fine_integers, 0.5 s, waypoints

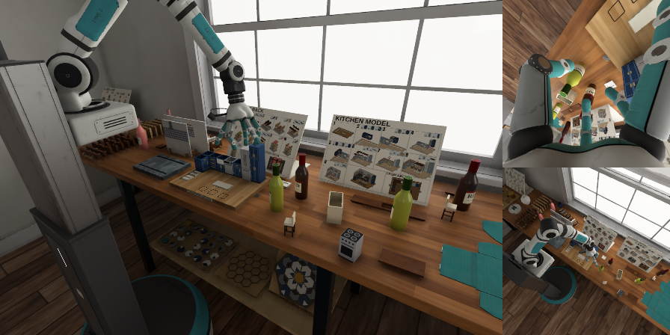R 410 -350 246, -14 -22 -96, 98 -16 -11, 70, tips 0 -43 147, 112 -36 129, 25 35 146, -25 34 146, -113 -37 129. Base. Camera -321 -932 614, 71 54 -45, 58 -81 -6
41015,-34982,24574,23026,19841,-3912,6952,0,-4271,14657,11230,-3639,12914,2503,3490,14617,-2507,3448,14638,-11268,-3656,12936,0,0,0

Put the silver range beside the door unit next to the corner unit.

41049,-35093,24535,23025,19851,-3903,6972,0,-4273,14648,11201,-3640,12966,2501,3502,14611,-2509,3458,14632,-11248,-3679,12970,1,-13214,-12
